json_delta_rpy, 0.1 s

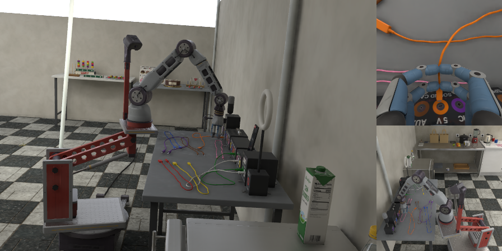R 734 -244 847, -5 9 -99, 26 96 7, 0, tips 19 -7 130, 18 6 131, -18 8 131, -18 -8 131. Base. Camera -95 -2401 1420, 28 94 -21, 96 -27 7

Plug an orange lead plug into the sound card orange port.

{"arm": {"position": {"x": 3.6, "y": -0.5, "z": 0.5}, "rotation": {"roll": 0.6, "pitch": 1.5, "yaw": 0.8}, "thumb": {"thumb_x": 0.0, "thumb_y": 1.2, "thumb_z": -1.0}, "middle": {"middle_x": 0.0, "middle_y": -0.5, "middle_z": -1.0}, "ring": {"ring_x": 0.0, "ring_y": 0.5, "ring_z": -1.0}}}
